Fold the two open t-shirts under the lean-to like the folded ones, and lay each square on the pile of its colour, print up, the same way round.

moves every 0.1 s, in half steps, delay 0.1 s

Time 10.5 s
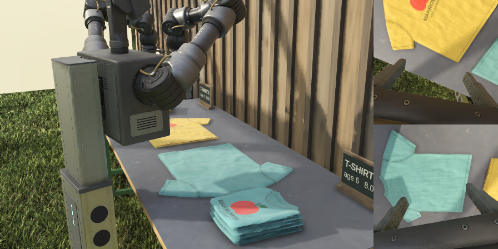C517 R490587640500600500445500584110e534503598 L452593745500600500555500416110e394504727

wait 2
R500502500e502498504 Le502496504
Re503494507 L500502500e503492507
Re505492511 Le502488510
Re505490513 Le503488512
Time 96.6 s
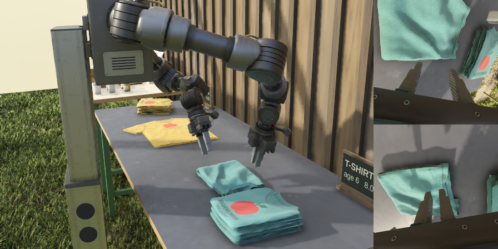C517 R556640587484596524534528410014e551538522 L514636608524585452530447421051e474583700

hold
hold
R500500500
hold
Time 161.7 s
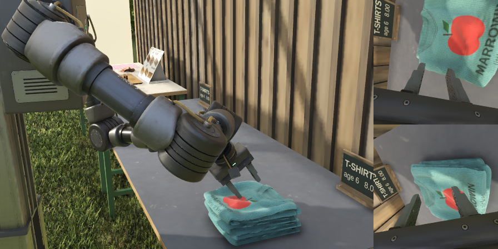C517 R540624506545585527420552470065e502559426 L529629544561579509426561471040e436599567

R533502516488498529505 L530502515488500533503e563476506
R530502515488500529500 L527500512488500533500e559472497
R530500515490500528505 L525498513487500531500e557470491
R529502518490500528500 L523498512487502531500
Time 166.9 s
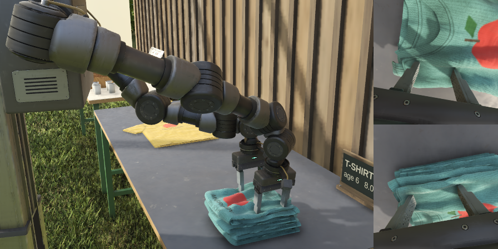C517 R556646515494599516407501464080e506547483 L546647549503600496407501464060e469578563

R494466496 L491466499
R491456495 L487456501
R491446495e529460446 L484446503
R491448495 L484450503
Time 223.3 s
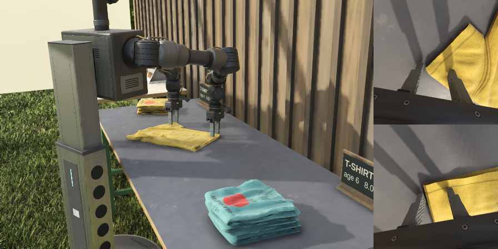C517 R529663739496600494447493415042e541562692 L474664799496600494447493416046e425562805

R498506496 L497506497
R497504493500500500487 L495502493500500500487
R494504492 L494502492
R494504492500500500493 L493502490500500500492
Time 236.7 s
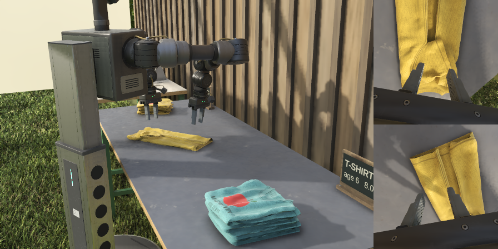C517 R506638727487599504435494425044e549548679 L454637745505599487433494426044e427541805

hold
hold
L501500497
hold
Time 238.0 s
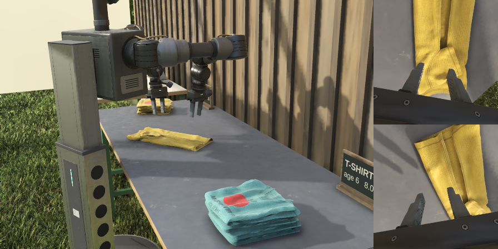C517 R505634731486599506433495426044e548546681 L459634748507599486432495427044e426540805

B498500486
B498500481
L499498498 B498500475
R501500497 B497500470
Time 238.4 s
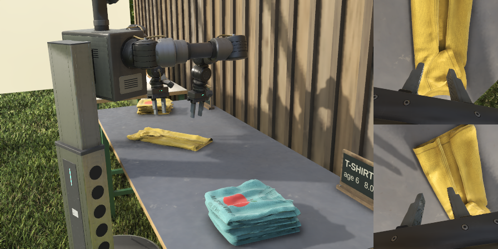C517 R506634727486599506431495428044e548546675 L461634746506599486430495429044e430540804

L500500500 B496500464
B496500459
B495500455
R499500498500502500500 B494500450
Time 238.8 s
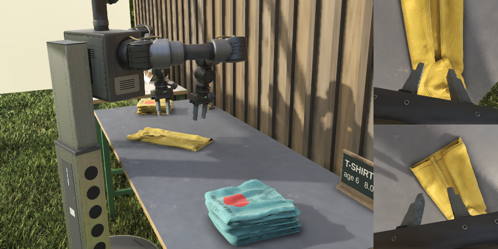C517 R510634715487599507424495435044e546546659 L466634739505599486423494437044e442540799

B494500445
L499500498 B494500440
B494500437
B493500433
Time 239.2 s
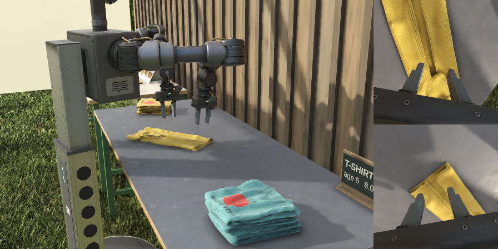C517 R513634693489599510413495451044e537547628 L474634724502599485413494451044e463540786

B492501428
R499498498 B492501425
L499498498 B492501422
B492501421
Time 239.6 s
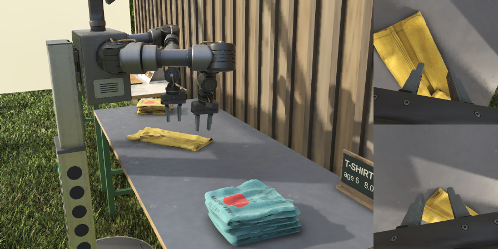C517 R511634667491599512405495470044e521546598 L480634705499599485405494471044e483540768

B491501418
B491501416
B490501413
B490501413
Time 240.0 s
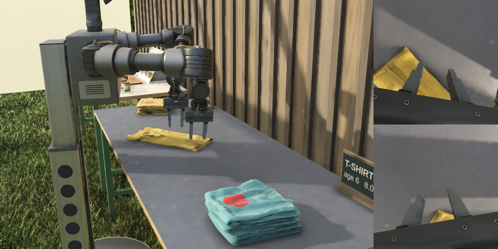C517 R504634641493599513401495490044e502546575 L482634686496599486401494491044e496540749

B490501411
B491501412
B491501409
B491501409
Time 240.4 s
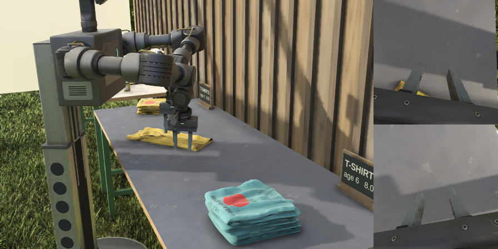C517 R488634614497599515401495516044e470546550 L478634662492599487402494517044e508540720

B491501410
B491501412
B490501412
B490501414
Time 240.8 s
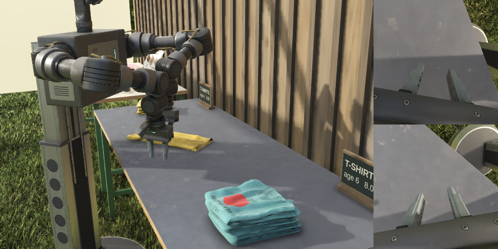C517 R466634590501599515409495541044e431546534 L468634639489599490409494542044e512540688

B491501417
B492501418
B492501420
B492501423
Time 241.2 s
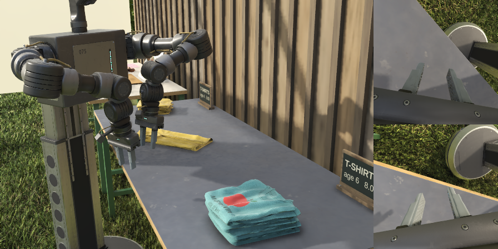C517 R436634573505599514424495564044e383546528 L452634620487599493424495565044e506540651

B492501425
B493501429
B493501434
B493501438
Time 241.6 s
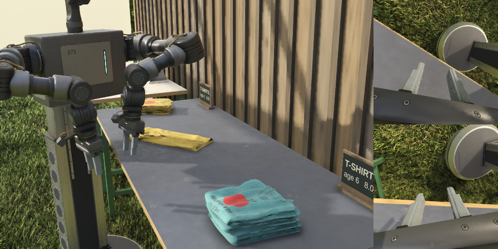C517 R413634566508599513437495578044e357546531 L438634609486599496438495578044e499540632

B494501442
B495501447
B495501451
R503500501 B495501456
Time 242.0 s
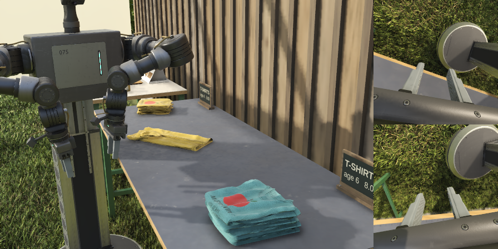C517 R390634564510599511453495588044e325546541 L422634601485599498454495589044e485540611

R503500501 B496501460
B497501465
L503500501 B497501470
B498501475
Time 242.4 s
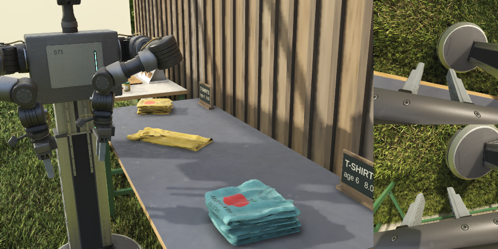C517 R377634564511599510462495592044e313547547 L413634598485599500463495593044e478540603

B498501482
B499501487
R503500501 L503500501 B499501493
B499501497
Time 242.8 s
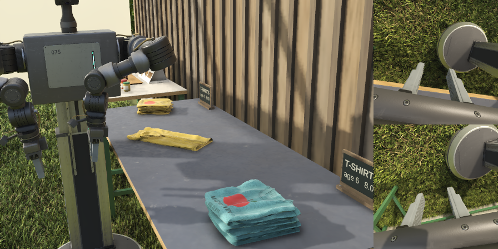C517 R370634565512599509468495594044e305547551 L408634597485599501468495595044e473540598

B494501499
B486501500
L497498503 B476501503
B468500507
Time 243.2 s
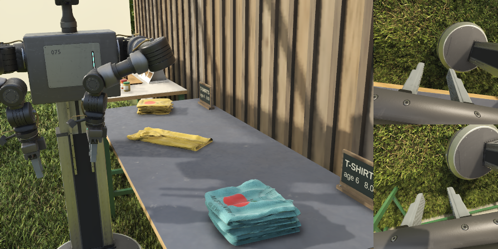C517 R368635568511599510469494595044e301547558 L406635599485599501470494595044e470540601

B461500508
B454500508
B448499507
B441499508
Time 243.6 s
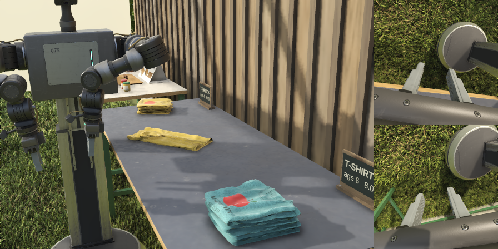C517 R362634585512599509469495595044e296547575 L400634616485599501470494595044e465540619

R499498503 B436499506
B433499504
B430499504
B427498504
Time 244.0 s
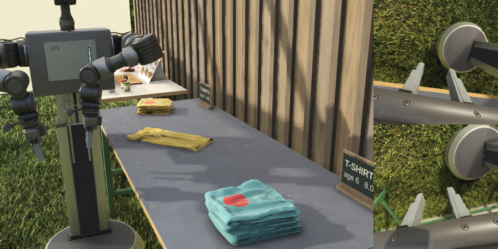C517 R355634611512599509469495595044e289547601 L393634642485599501469495595044e457540646

B425498503
B425498501
B427499499
B429499499
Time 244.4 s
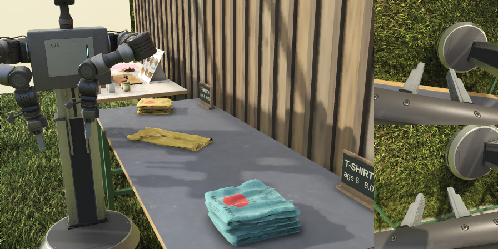C517 R347634636511599509468495594044e282547623 L385634668485599501468494595044e450540669

B431499499
B434499499
B440499498
B444499498
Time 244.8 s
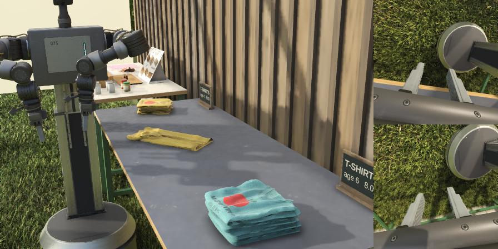C517 R337634667512599509468495594044e271547656 L375634699485599501468495595044e439540703

B451499498
B458499498
L501502497500500500500 B465499498
B472499498
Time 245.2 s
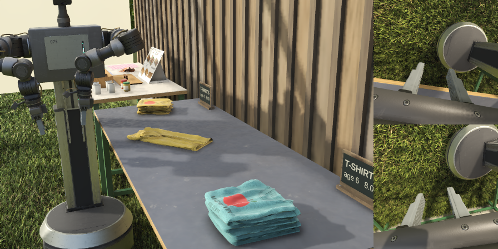C517 R331634684512599509467495594044e267547670 L369634716485599500468495595044e434540717

R501500497500498500500 B481499498
L501500497 B490499498
B497499501
B502499511
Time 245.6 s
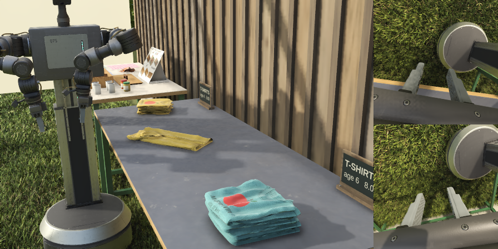C517 R328634692512599509467495594044e263546679 L365634725485599500469495595044e431540725

B504499524
B506500537
B508500548
R505500502 L503500503 B510500558
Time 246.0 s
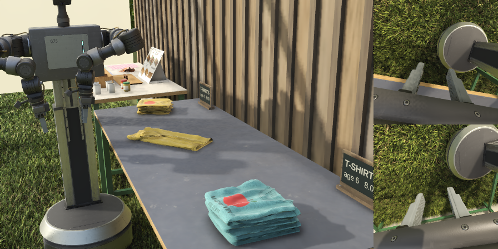C517 R336634690511599510461495592044e275546671 L372634725485599500462495593044e439540731

B512500566
B513500572
B514500578
R501498502 B514501583
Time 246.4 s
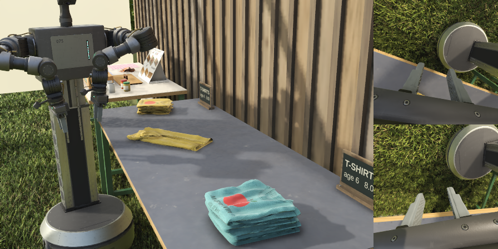C517 R357634688509599512447495585044e297547661 L387634728485599497448495585044e450540744

R502498504 L502498504 B515501585
B515501584
B515501582
B514501579
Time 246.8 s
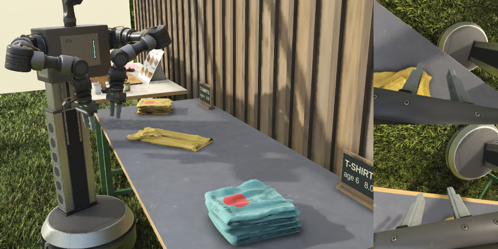C517 R391634694506599514427495568044e345547651 L409634740487599493428495569044e468540774

B513501572
L498500501 B511501564
B510500553
B508500543
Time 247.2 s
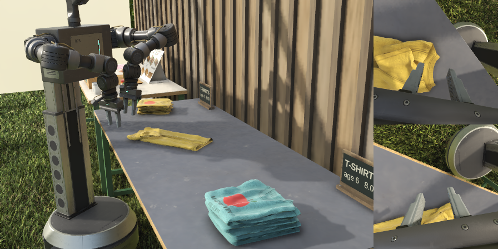C517 R413634702503599514416495554044e370547651 L422634750488599491417495555044e473540791

R497500497 B506500532
R497500497 B503500519
L497498499
R496498500 L497498497
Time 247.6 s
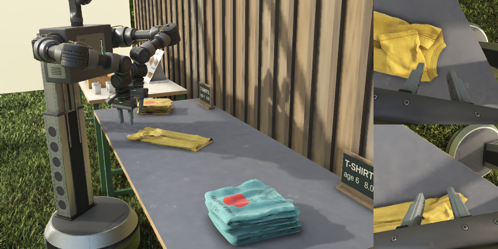C517 R424634708502599515411495545044e386547653 L428634757489599490412495547044e475540803

hold
R499500498
hold
hold
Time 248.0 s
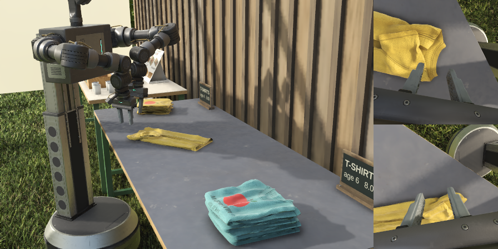C517 R423634708502599515411495545044e386547653 L428634757489599490412495547044e474540803

hold
hold
R498508520499502498500 L504508509499500498500
R496516541498504496500 L510516519498502496503
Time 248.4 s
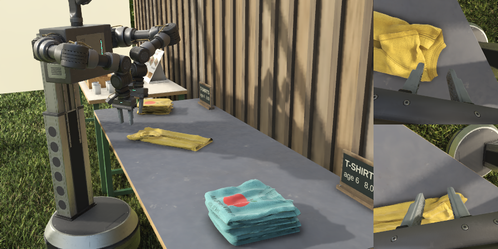C517 R423634708502599515411495545044e386547653 L428634757489599490412495547044e475540803

R494520553498504494500 L513520525498502494500
R494518553496504495500 L514518527496502495500
R493518551496504495500 L511518526496502495500
R493518551498504496500 L510518524498504494500
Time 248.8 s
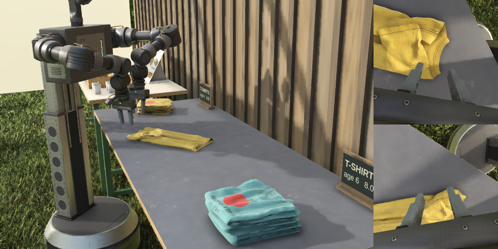C517 R422638717505599513412499548044e391550657 L430638761492599488412498548047e476542806

R495518550498504496500 L512520523498504494500
R495518550498504494500 L512520523498502496500
R493520551498504494500 L510520524498502496503
R493518551498504494500 L510518524498502494500
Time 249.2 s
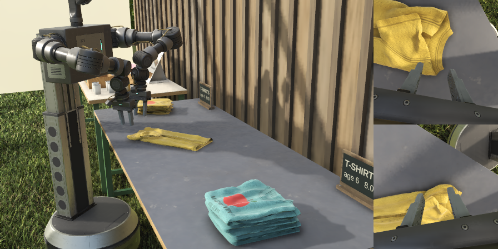C517 R421642728509599510414503550044e400556667 L433642766495599487413502550047e478547811

R493518551498504494500e538510549 L510518524498502494500
R495518550498504494500e540502553 L512518523498502494500
R495518550497504497500e539508555 L512518523496502495500
R494518546497504497500e533514553 L510518524496502495500
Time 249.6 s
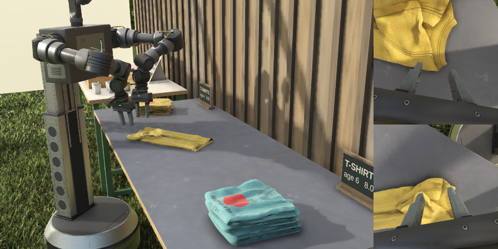C517 R420645737513599509415507553044e406557675 L435645771498599485414506551050e479549814

R495512530e520510533 L507512517
R498504512 L502504506500502500503
L499500498502500499500
hold
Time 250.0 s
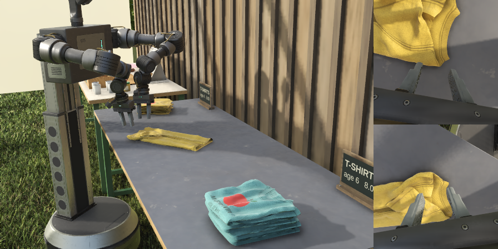C517 R419648744515599507416509554044e411559682 L436648774500599483415508552052e480551817

hold
hold
hold
R500520500 L501520502
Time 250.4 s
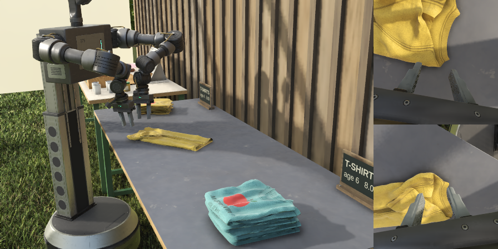C517 R419648744515599507416509554044e411559682 L436648774500599484415509552053e480551817

R500542496498500501500 L501542502502500499497
R500552496 L499550503
R503544497496500502500 L501544502504500498500e494532492
R501536497496500502500 L501536502e494522492
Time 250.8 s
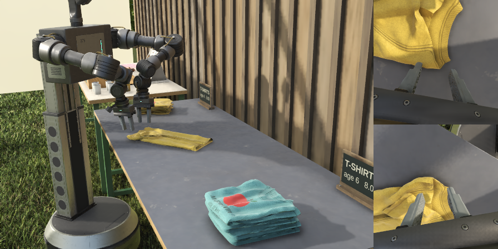C517 R420655743514599506416509554044e410565682 L436655774500599485415508552050e480557817

R500530500 L499532503501500497500
R500526500498500501500 L499526503501500497500
R499522498 L498522501
R500516500 L500516500
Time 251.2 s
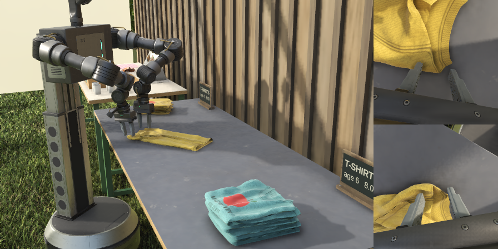C517 R420662743513599504416509554044e409571684 L436662775502599487415509552050e478563815

R500510500500500500494 L502512499500500500492
R504506498 L504506498
R505502496500500500488 L507502495500500500485
R507500495 L508502494
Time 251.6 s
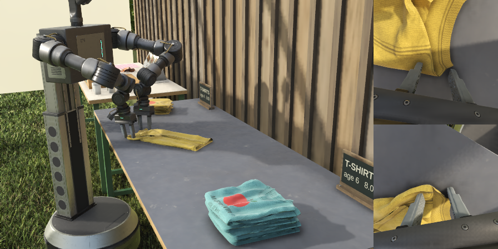C517 R420664743513599504416509554034e409572684 L437664774502599487415509552037e478564816

R507500495500500500492 L507500495500500500492
R507502495 L507500497
R507502497500500500494 L507500497500500500493
R507502497 L508502494
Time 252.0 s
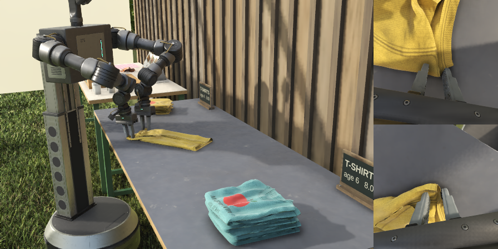C517 R421664742513599504416509554024e408571683 L438664773502599487415509552027e478564816

R507502497500500500493 L508502494500500500492
R507502495 L508502494
R507502495502500499496 L507502497500500500495
L507502497
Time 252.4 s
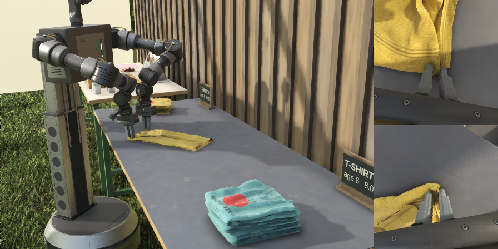C517 R423664741513599504416509554012e408571683 L440664772502599487415509552013e478564816

R503502497500500500500
hold
R504504498 L502502499
hold
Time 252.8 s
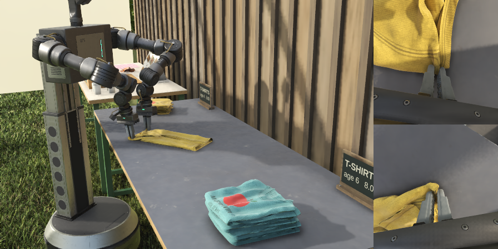C517 R423664741513599504416509554008e408571682 L441664772502599486415509552008e479564817

hold
hold
hold
hold
hold
hold
hold
hold
hold
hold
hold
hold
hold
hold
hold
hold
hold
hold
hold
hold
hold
L500502500
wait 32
R501492497 L500490500
R501480497 L502478499
